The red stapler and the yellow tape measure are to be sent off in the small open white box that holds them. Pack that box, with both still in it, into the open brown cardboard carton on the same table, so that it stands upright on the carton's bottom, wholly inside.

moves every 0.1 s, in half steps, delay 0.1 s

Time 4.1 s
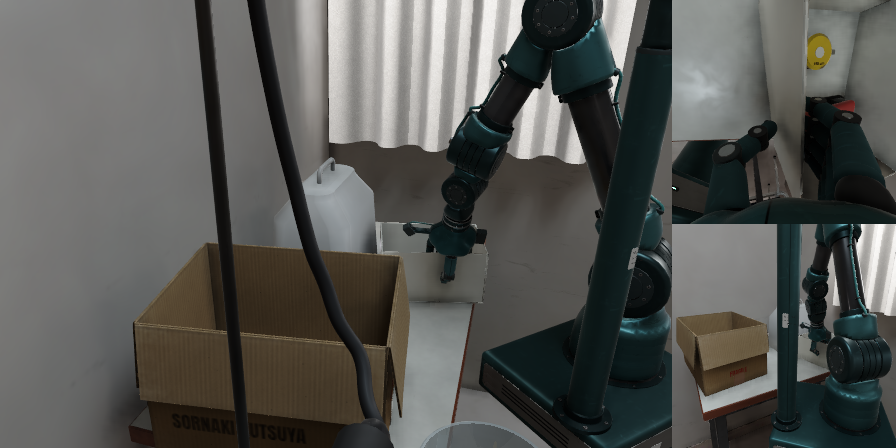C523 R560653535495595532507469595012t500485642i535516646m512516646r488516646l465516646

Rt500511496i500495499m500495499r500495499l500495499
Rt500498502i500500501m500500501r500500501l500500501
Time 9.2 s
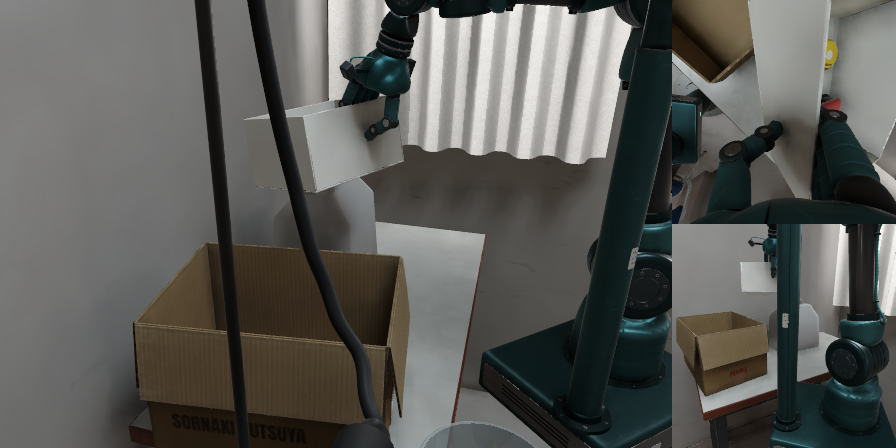C523 R508562498472595516428468562000t500490642i535505646m512505646r488505646l465505646

R404516437501460504500
R408522432499460504500
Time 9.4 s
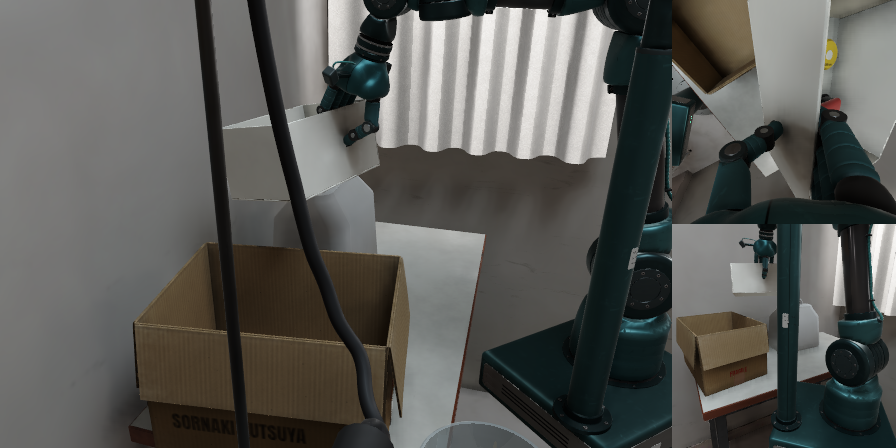C523 R499563492470595512421468552000t500490642i535505646m512505646r488505646l465505646

R416528423499460504500
R426532418500462502500
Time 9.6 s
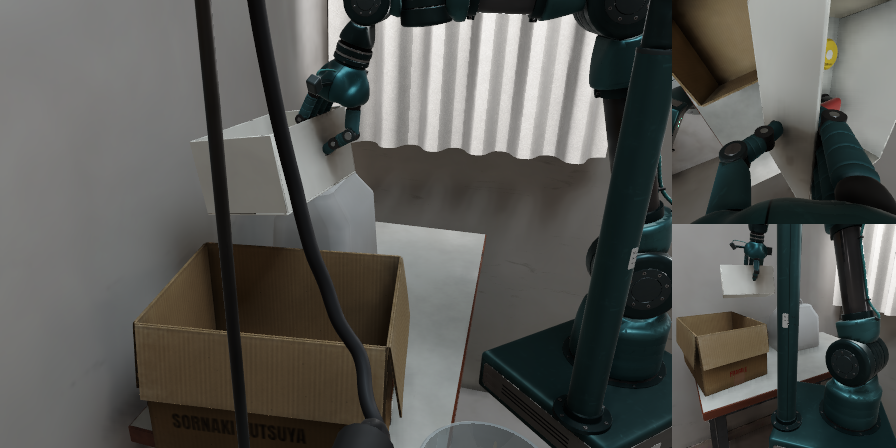C523 R490566485469595508414469541000t500490642i535505646m512505646r488505646l465505646

R438534408501466504500
R450536403501470504500
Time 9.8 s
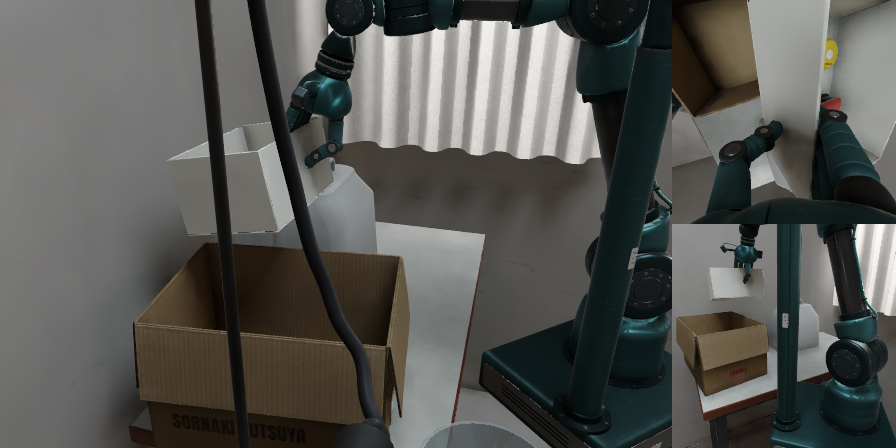C523 R485569478469595505411469533000t500490642i535505646m512505646r488505646l465505646

R464534403499474504500
R477530412500480502500
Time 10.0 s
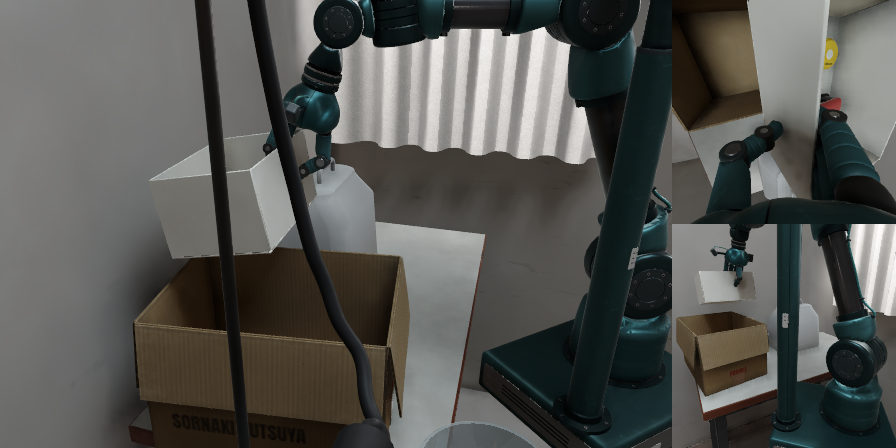C523 R479574466468595501408468522000t500490642i535505646m512505646r488505646l465505646

R489524427499486504500
R496518443499490504500
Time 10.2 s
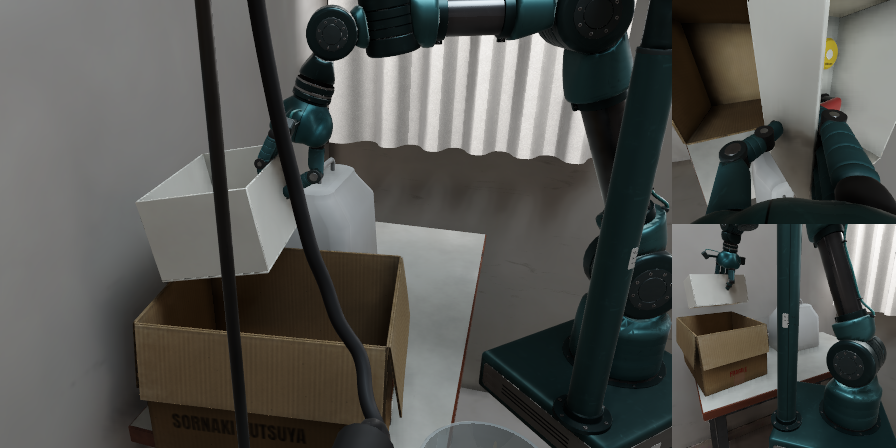C523 R478576459468595499407468517000t500490642i535505646m512505646r488505646l465505646

R500508467
hold
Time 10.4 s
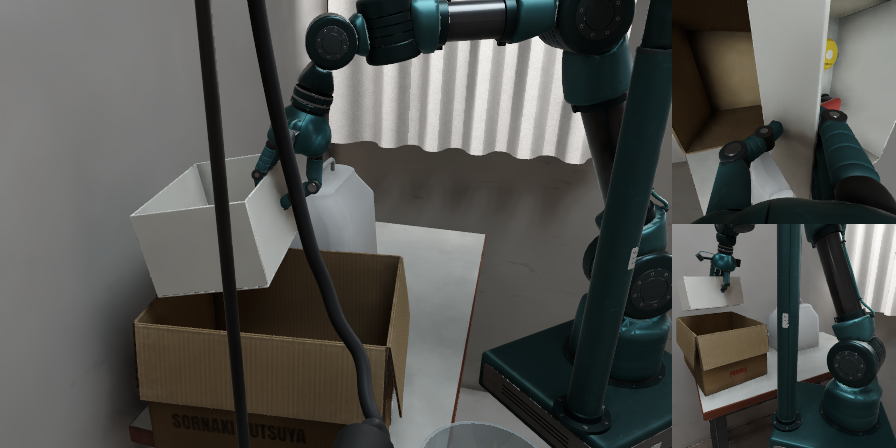C523 R478578455467594498407468515000t500490642i535505646m512505646r488505646l465505646

hold
hold
hold
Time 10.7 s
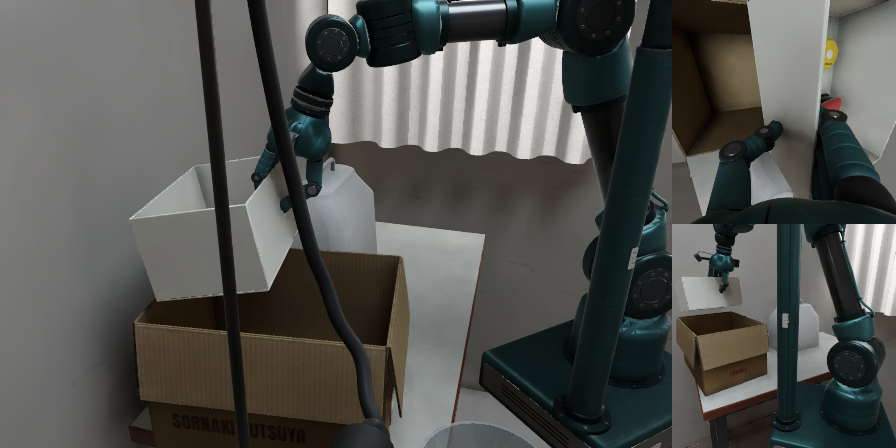C523 R478578454467594498407468515000t500490642i535505646m512505646r488505646l465505646

R498516501499502504500
R498536501
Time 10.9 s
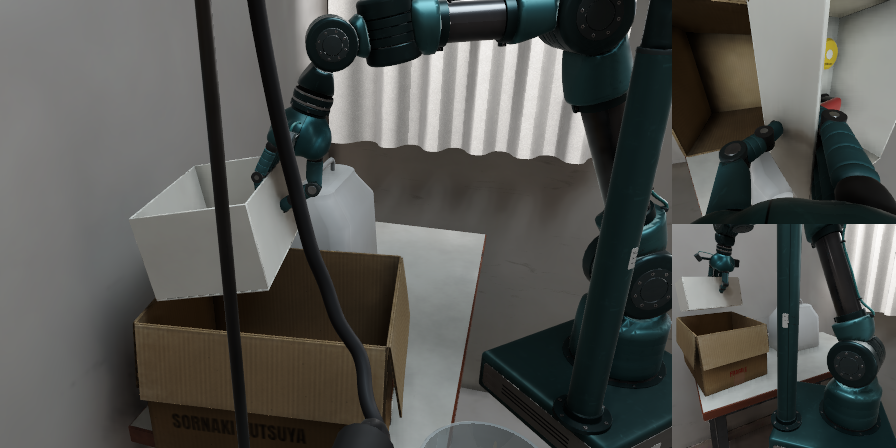C523 R478578454467594498407468515000t500490642i535505646m512505646r488505646l465505646

R501560502
R506574501500502502500
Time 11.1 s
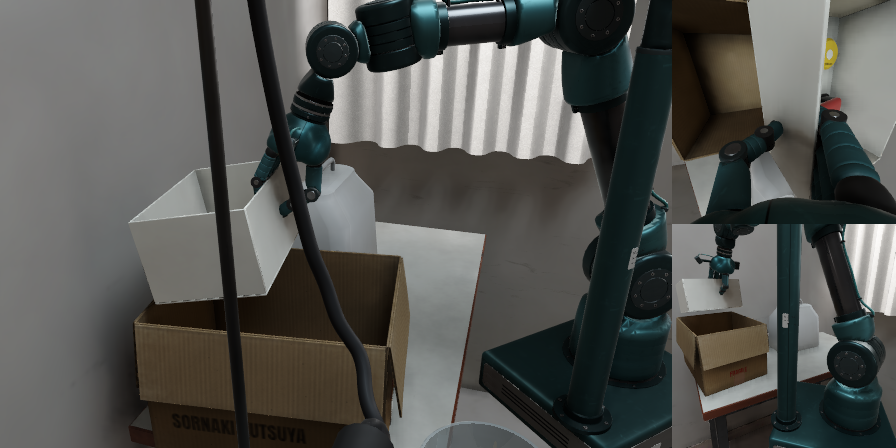C523 R477582455466594498407467516000t500490642i535505646m512505646r488505646l465505646

R513594499
R519606497
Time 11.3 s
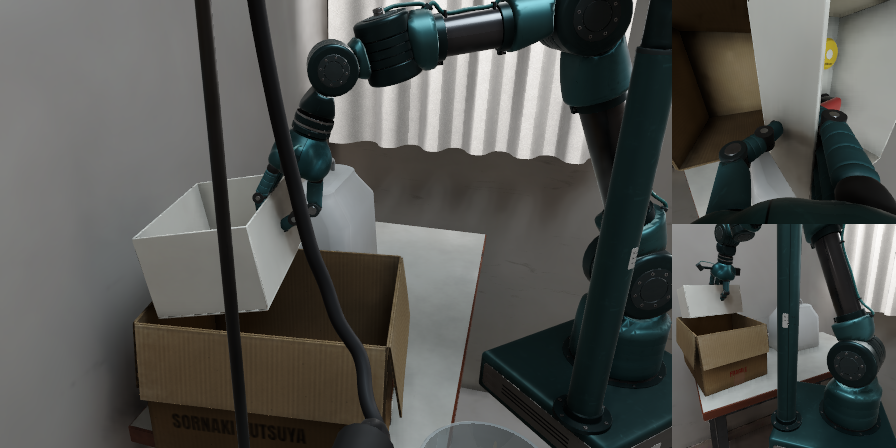C523 R478588455466594498407467516000t500490642i535505646m512505646r488505646l465505646

R521612497
R521612497
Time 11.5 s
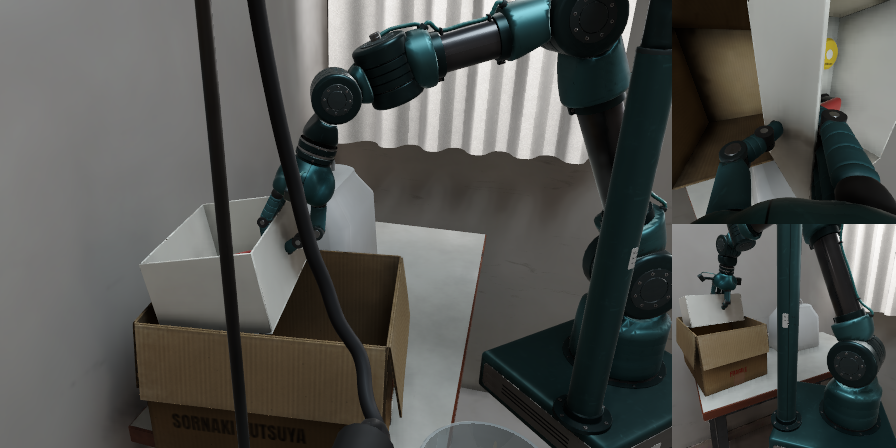C523 R480599454467594498407467517000t500490642i535505646m512505646r488505646l465505646

R521612497
R522610495
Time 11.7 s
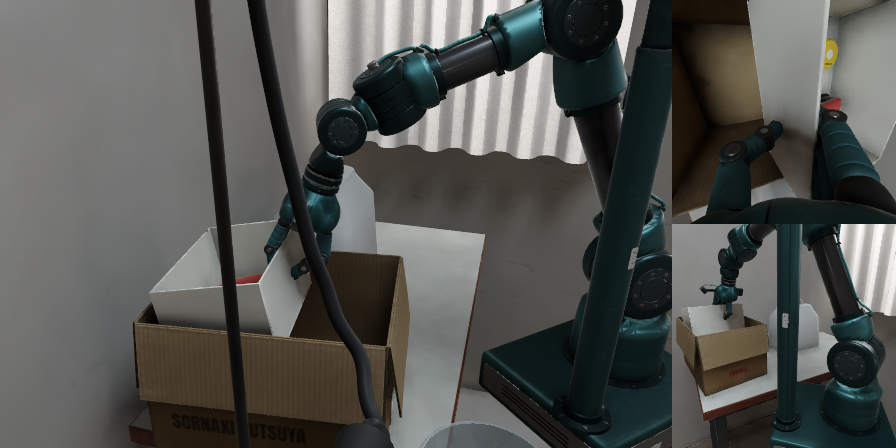C523 R482613454467594498407467517000t500490642i535505646m512505646r488505646l465505646

R521608497
R519602497
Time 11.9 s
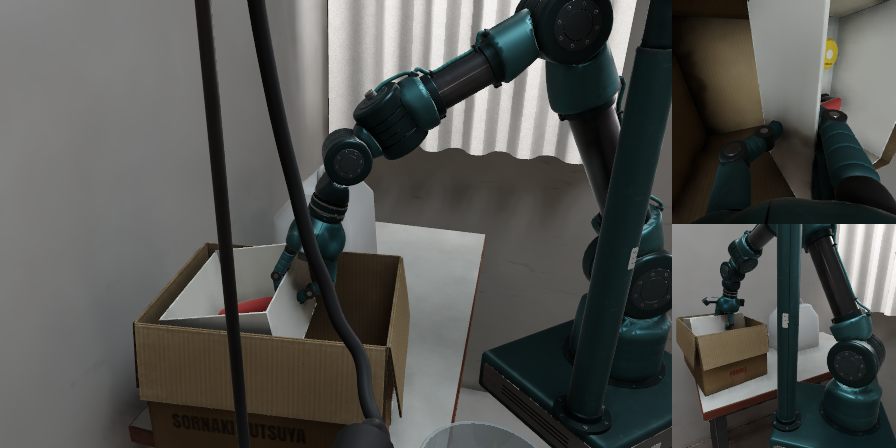C523 R484622454467594498407467517000t500490642i535505646m512505646r488505646l465505646

R519590499
R515576498
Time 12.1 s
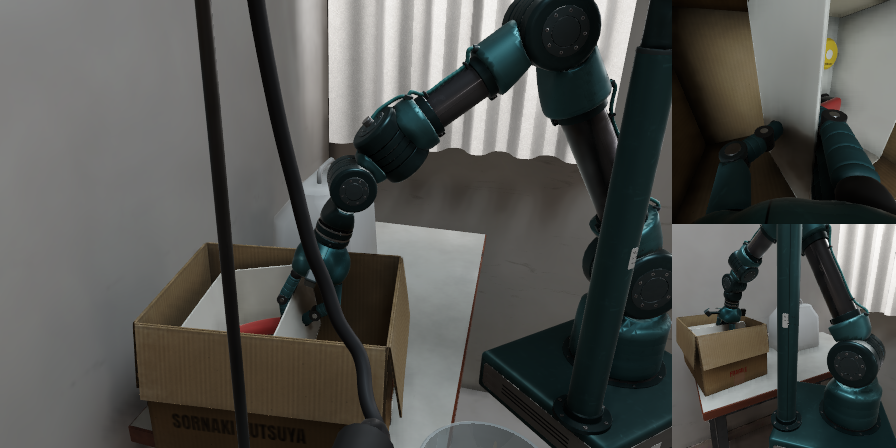C523 R486632454467594498407467517000t500490642i535505646m512505646r488505646l465505646

R513558499
R511548499
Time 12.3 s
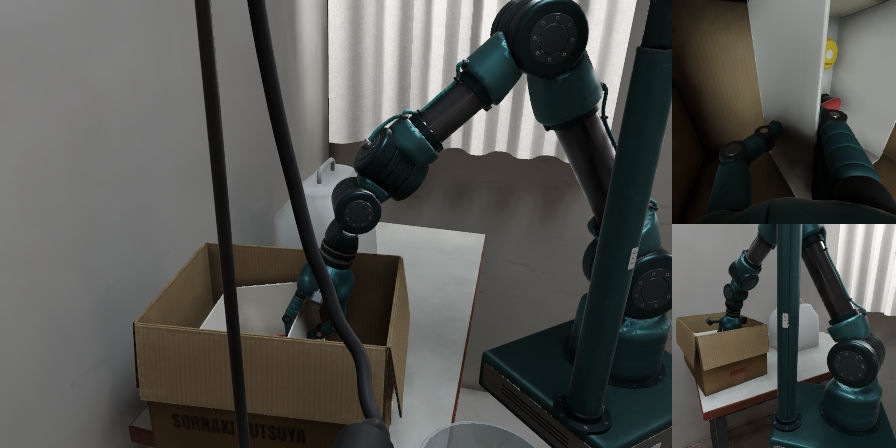C523 R487642453467594498407467517000t500490642i535505646m512505646r488505646l465505646

R507538498t500524487i500484491r500487493
R507534498
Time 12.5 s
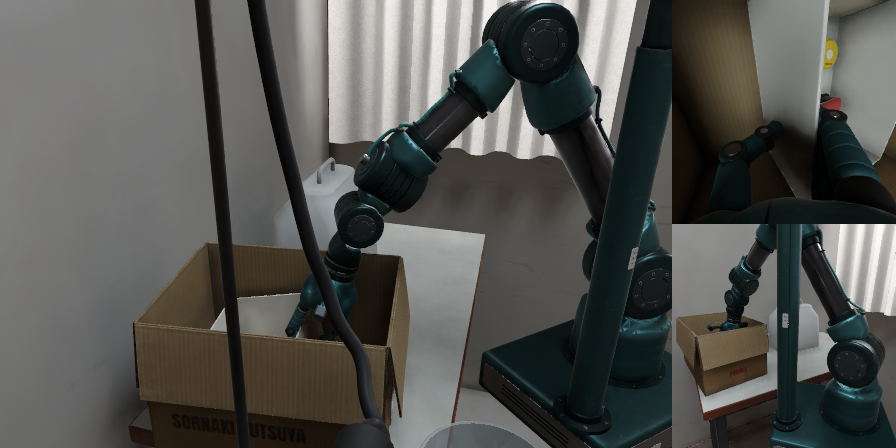C523 R488646453466594498407467517000t500490642i535505646m512505646r488505646l465505646

R504526499
R504520501
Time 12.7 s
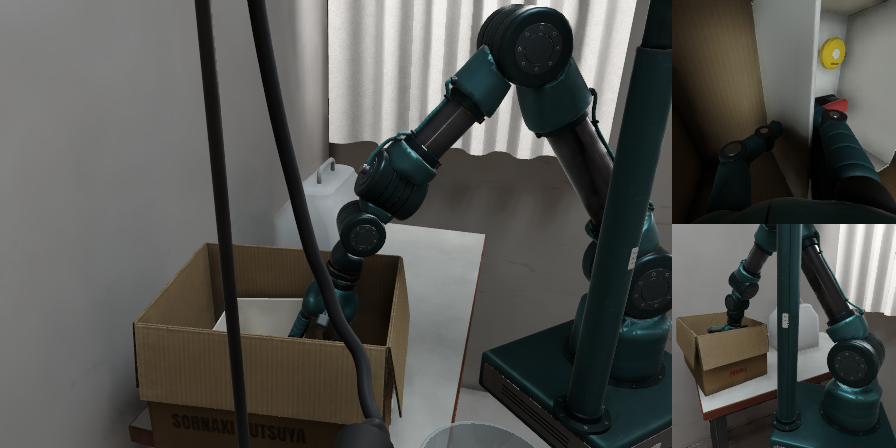C523 R489649453466594498407467517000t500490643i535505646m512505646r488505646l465505646

R502512500
hold
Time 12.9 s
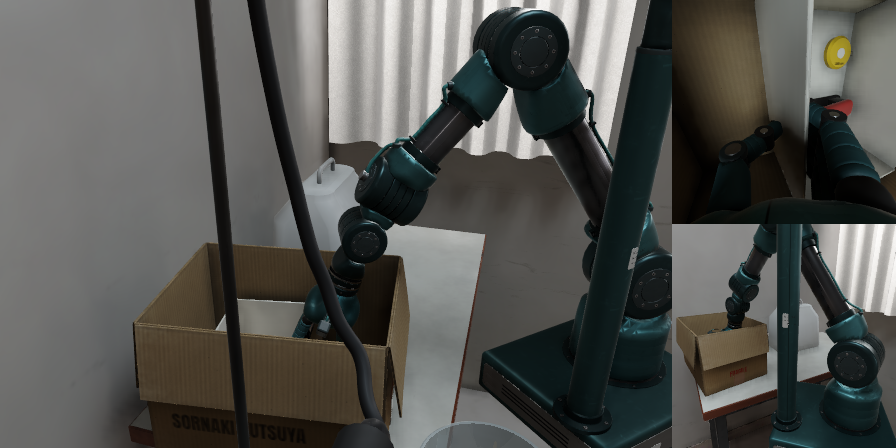C523 R489651453466594498407467517000t500490643i535504645m512505646r488505646l465505646

hold
R500500500
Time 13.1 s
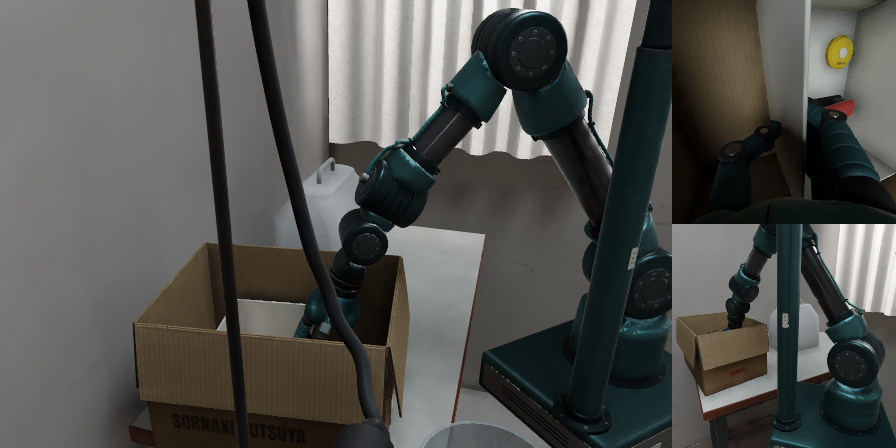C523 R489651453466594498407466517000t500488643i535506646m512506646r488506646l465507646

hold
R500502500t500513494i500493496m500493496r500493497l500494497
Rt500501500i500499500m500499500r500499500l500499500
Rt500499500i500501500m500501500r500501500l500501500
hold
R500502500t500499499i500501499m500501499r500501499l500501499
Rt500499500
Rt500496500i500504500m500504500r500504500l500504500
Rt500495500i500504500m500504500r500504500l500504500
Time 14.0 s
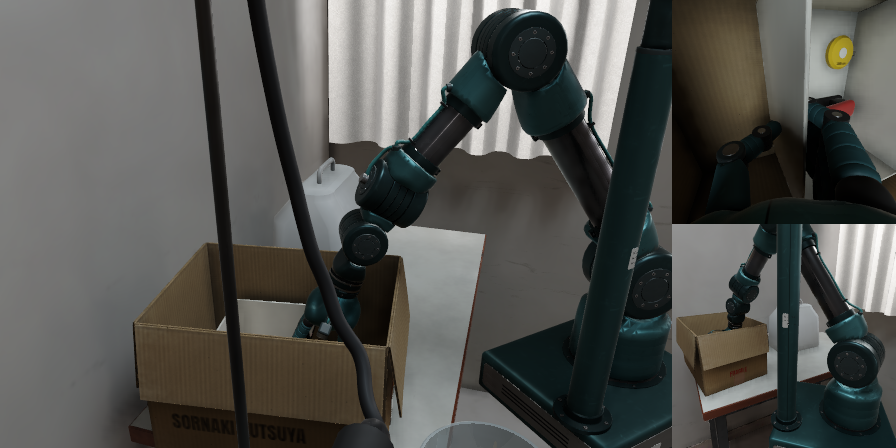C523 R489652453466594498407466517002t500487643i535507645m512507646r488508646l465508646

Rt500495500i500503500m500503500r500503500l500503500
Rt500497500i500503500m500503500r500503500l500503500
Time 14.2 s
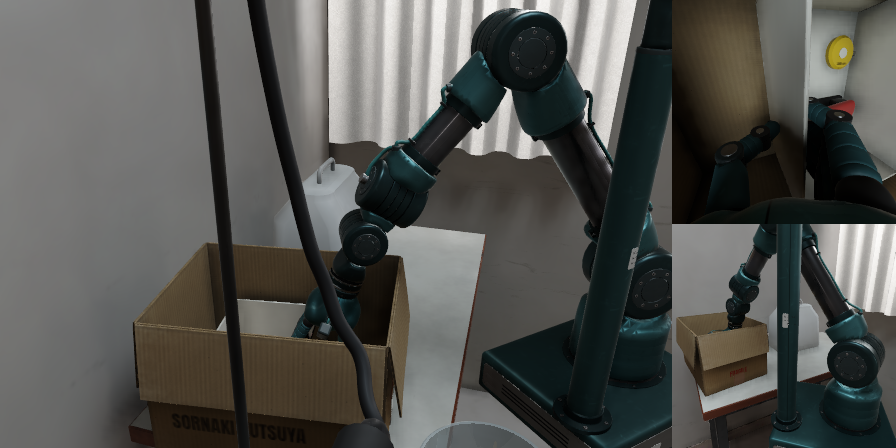C523 R489652453466594498407466517008t500484643i535510645m512510646r488510646l465511646

R500488500t500496501i500506501m500506501r500506501l500506501
R500468500t500496501i500507501m500507501r500507501l500507501
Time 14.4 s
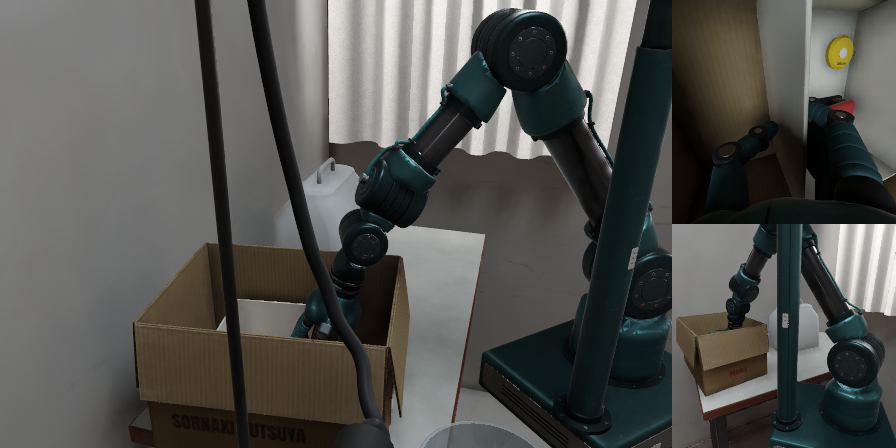C523 R489651453466594498407467517011t500483643i535512646m512512646r488512646l465512646

R500442500i500506501
R500422500t500498501
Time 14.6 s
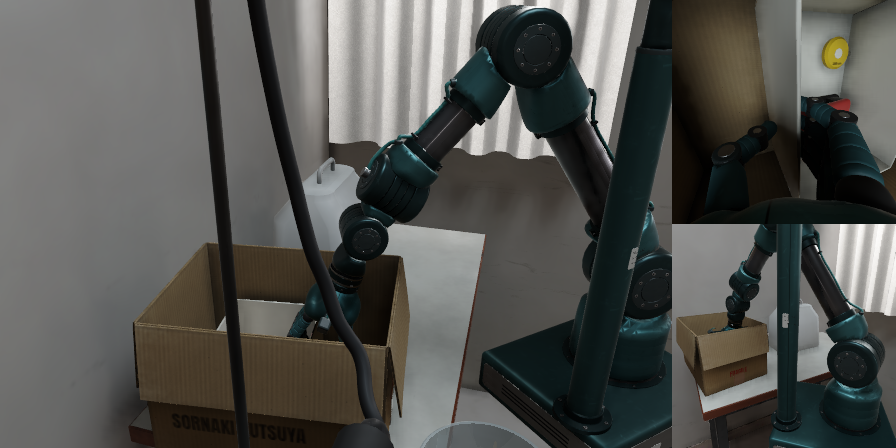C523 R489648453466594498407466517016t500481643i535515646m512515646r488516647l465516647

R498406500t500497501i500504500m500504500r500504500l500504500
R494396500t500495501i500505500m500505500r500505500l500505500
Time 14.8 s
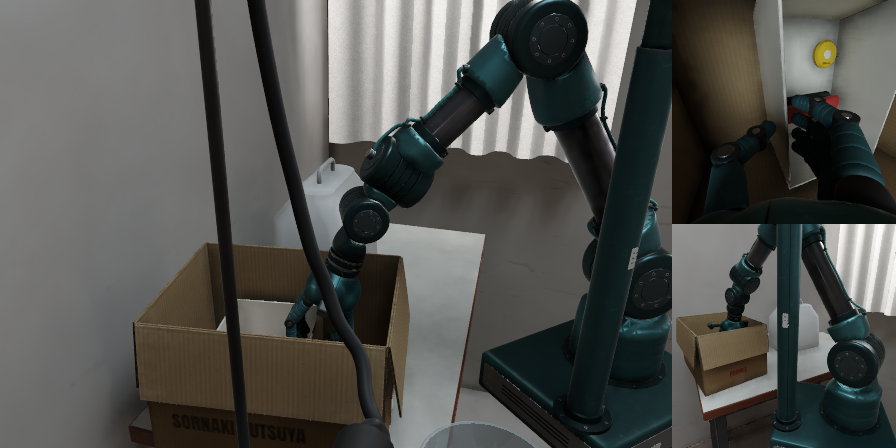C523 R489637453465594498407466517020t500480644i535518647m512518647r488518647l465518647

R485392502t500496501i500504500m500504500r500504500l500503500
R474392504t500494500i500506500m500506500r500506500l500505500
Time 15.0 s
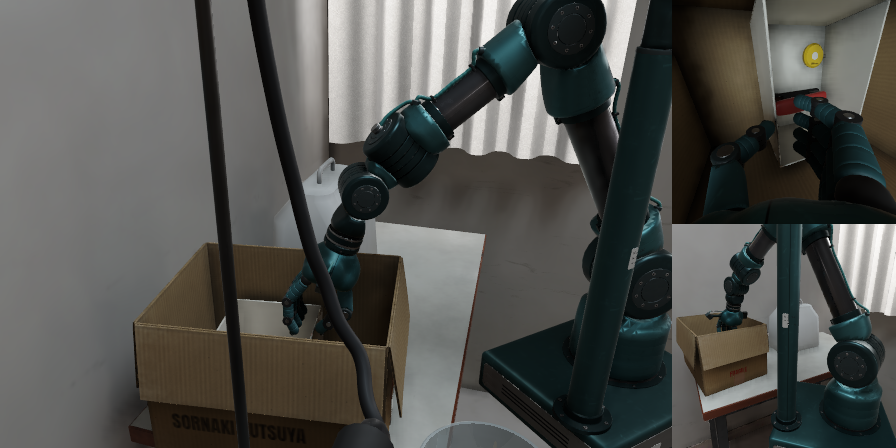C523 R488626453465594498407466517025t500478644i535521647m512521647r488521647l465521647

R466396506t500497500i500502500m500502500r500502500l500502500
R459396506t500495500i500505500m500505500r500504500l500505500
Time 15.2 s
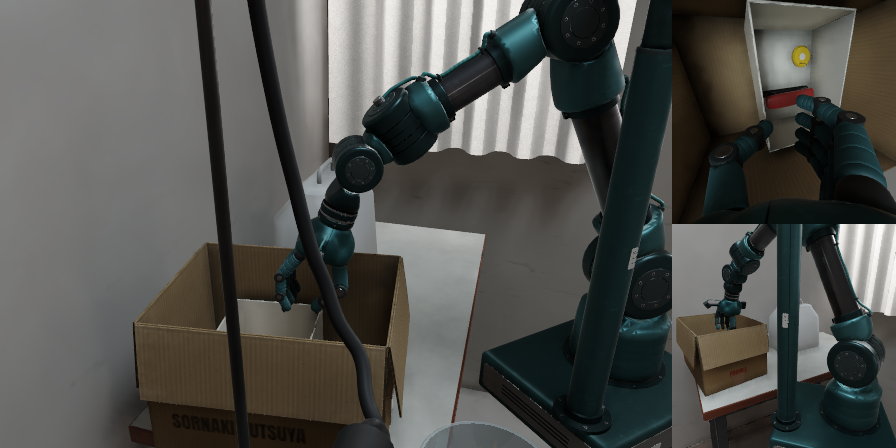C523 R485616454466594498407466517030t500475644i535523647m512523647r488523647l465523647

R459400506t500498500i500502500m500502500r500501500l500502500
R464406505t500495500i500505500m500505500r500505500l500505500
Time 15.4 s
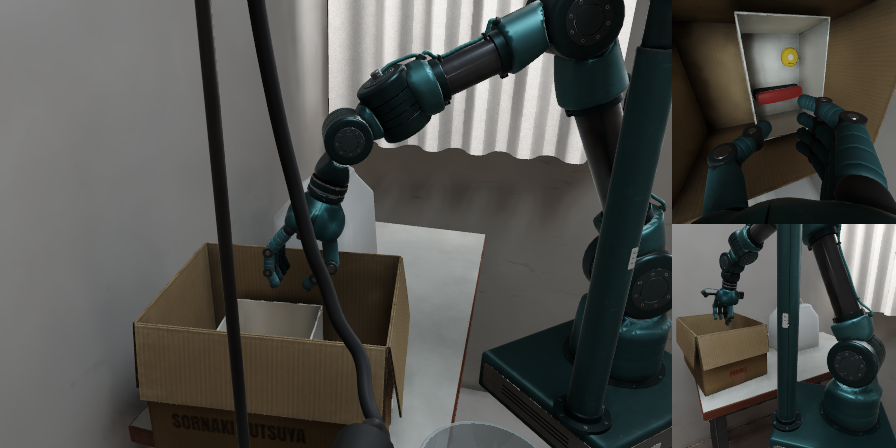C523 R482608454466594498407466517032t500474644i535524647m512524647r488524647l465524647

R470414505t500497500i500502500m500502500r500502500l500502500
R479430503t500494500i500505500m500505500r500505500l500505500
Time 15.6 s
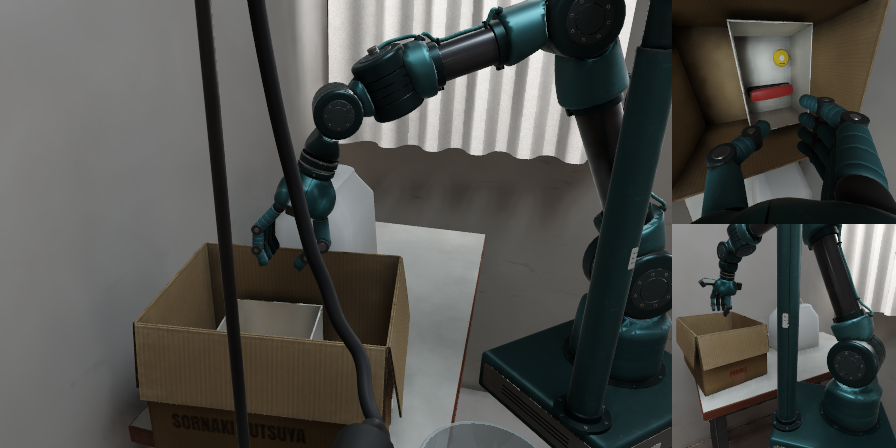C523 R478597455466594498407467517037t500472645i535527647m512527647r488527647l465527647

R487454501t500492500i500507500m500507500r500507500l500507500
R494478500t500490500i500510500m500510500r500510500l500510500
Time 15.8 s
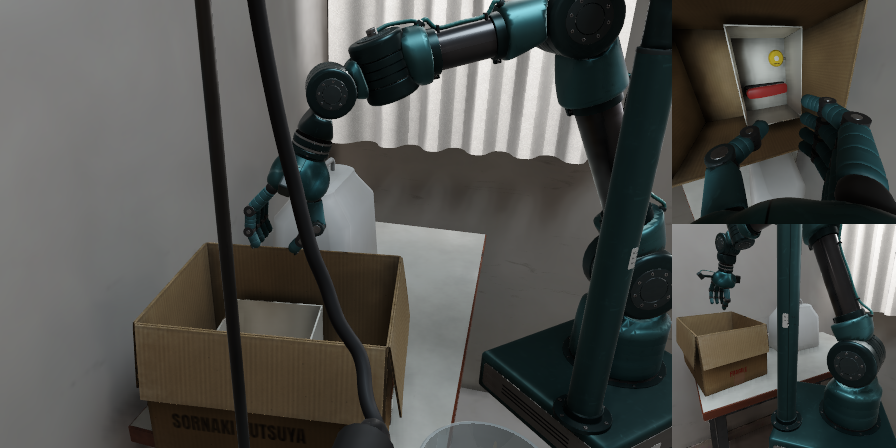C523 R476592455466594498407467517042t500469645i535530647m512530647r488529647l465530647

Rt500488500i500511500m500511500r500511500l500511500
R500500500t500487500i500512500m500512500r500512500l500512500
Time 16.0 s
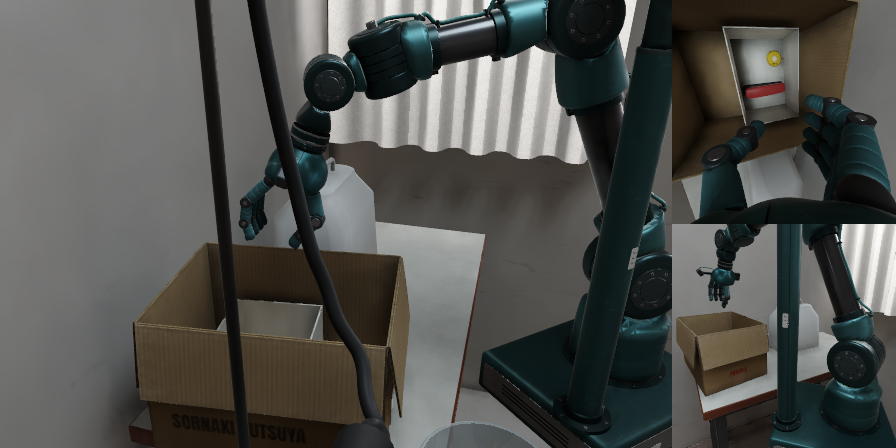C523 R476591455466594498407466517053t500464645i535536647m512536647r488535647l465536647

Rt500488500i500510500m500510500r500510500l500510500
hold
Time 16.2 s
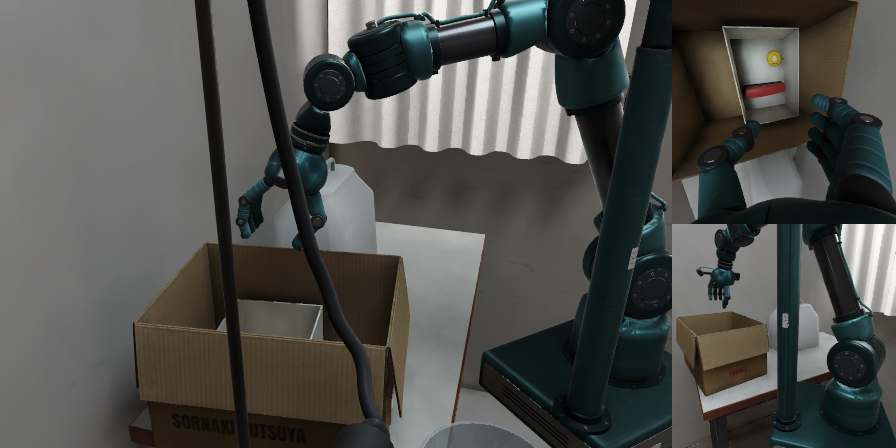C523 R476591455466594498407466517066t500458645i535542647m512542647r488542647l465542647

hold
hold
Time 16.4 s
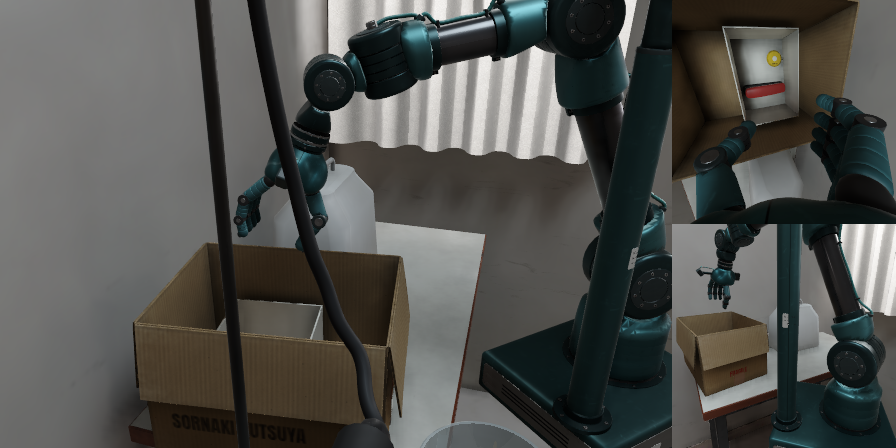C523 R476591455466594498407466517073t500454645i535545647m512545647r488545647l465545647

hold
hold
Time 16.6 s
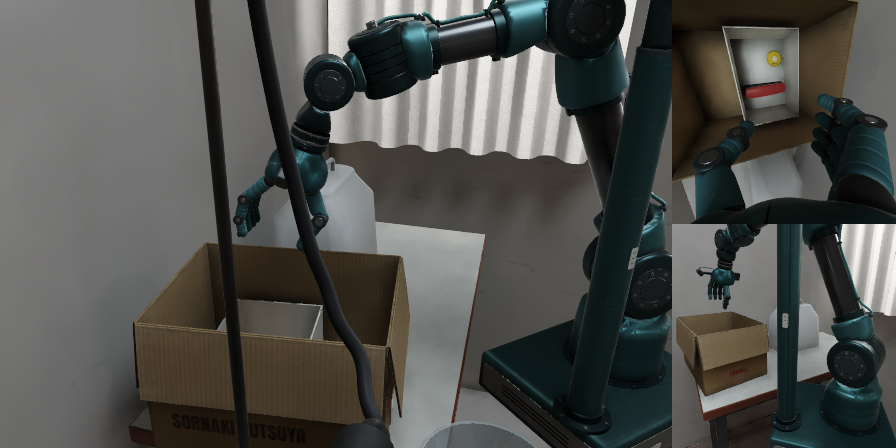C523 R476591455466594498407466517074t500453645i535545647m512545647r488545647l465545647

hold
hold
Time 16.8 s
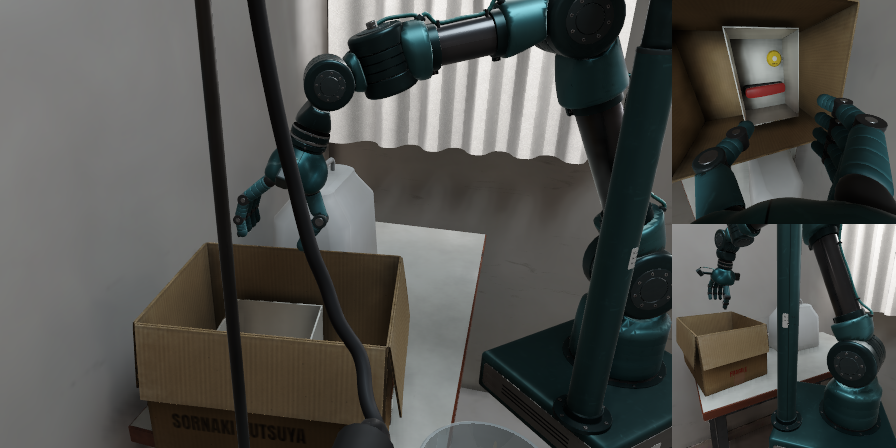C523 R476591455466594498407466517074t500453645i535545647m512545647r488545647l465545647

hold
hold
